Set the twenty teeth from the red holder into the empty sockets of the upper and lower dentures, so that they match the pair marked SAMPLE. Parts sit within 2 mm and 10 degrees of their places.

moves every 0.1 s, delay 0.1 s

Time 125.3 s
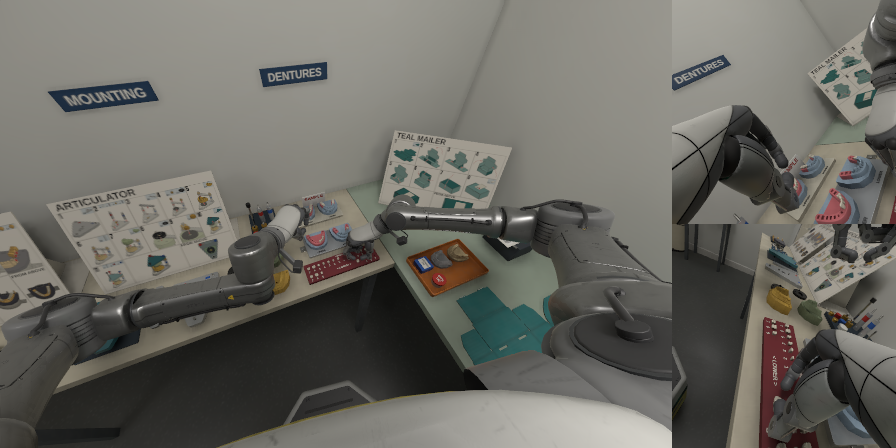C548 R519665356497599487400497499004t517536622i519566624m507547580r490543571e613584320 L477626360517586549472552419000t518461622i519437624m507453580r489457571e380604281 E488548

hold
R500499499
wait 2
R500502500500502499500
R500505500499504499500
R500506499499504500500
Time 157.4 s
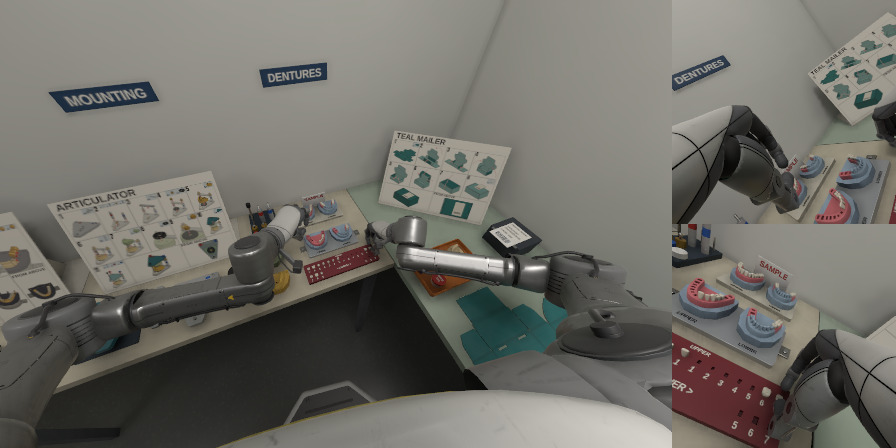C548 R532667371486599497469498595004t517536622i518566624m507547579r490544571e620602300 L477626360517586549472552419000t518461622i519437624m507453580r489457571e380604281 E488548

hold
R499502499
Rt500502500i500498500
Rt501505500i501495500
hold
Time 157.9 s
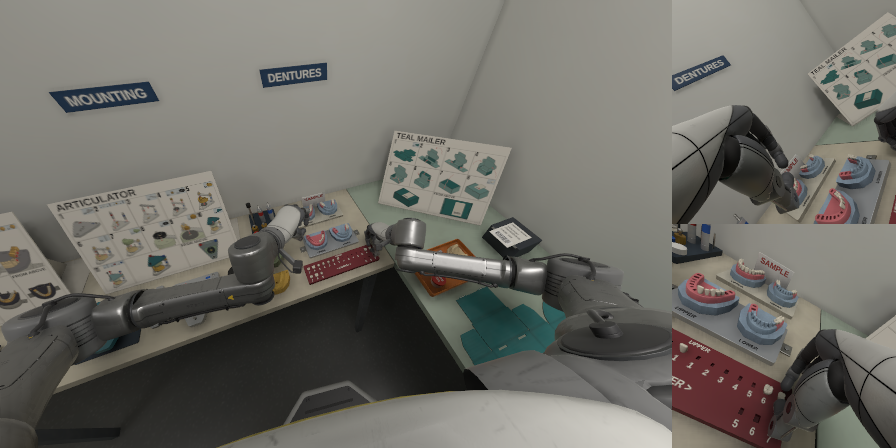C548 R532668371486599498469498595003t517537622i519565624m507547579r490544571e620603300 L477626360517585549472552419000t518461622i519437624m507453580r489457571e380604281 E488548

R500501498t501505500i501495500
Rt500500499i500495500
Rt500502499i500499499
Rt500503499i500499499m500500498r500500498
Rm500500497r500500497
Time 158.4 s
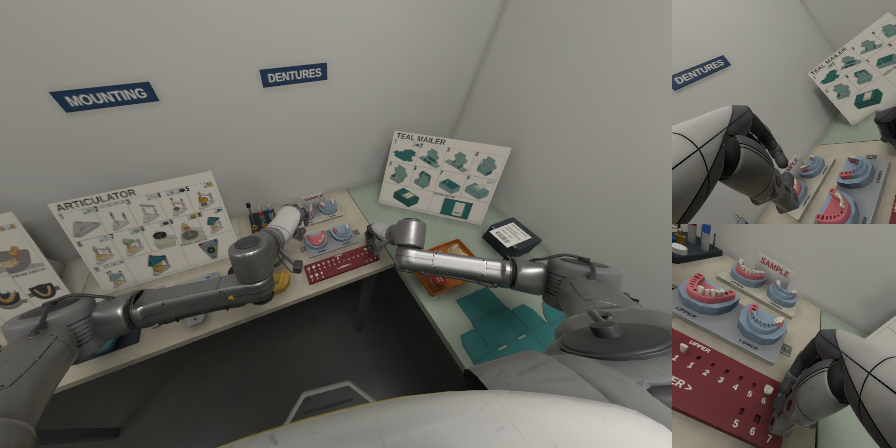C548 R532669371486599498469498595000t518540622i519560623m507547579r490544571e620603300 L477626360517586549472552419000t518461622i519437624m507453580r489457571e380604281 E488548

Rr500500497
Rm500500497r500500497
hold
R500499499
R500498499
R499497499
